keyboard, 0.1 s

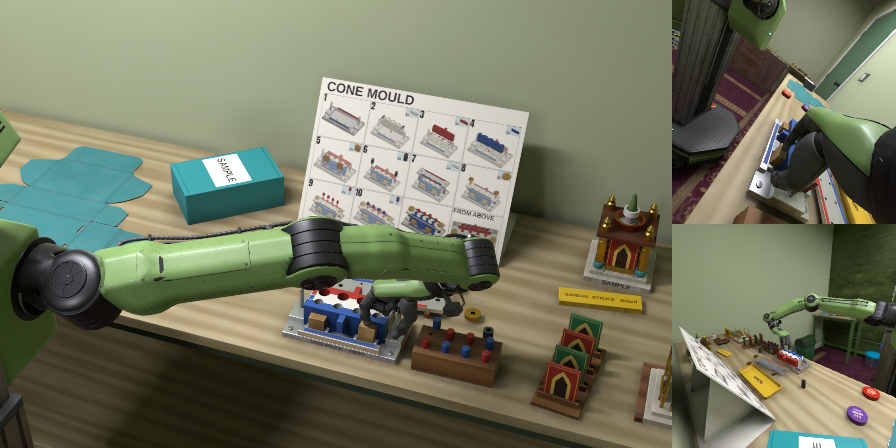R 86 1118 1292, -21 97 9, -90 -23 37, 21, tips 15 22 124, 15 72 125, 6 44 74, -10 40 66. Base. Camera 1180, 0 57 82, 100 -1 0

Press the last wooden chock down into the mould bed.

> a1 f2 x1
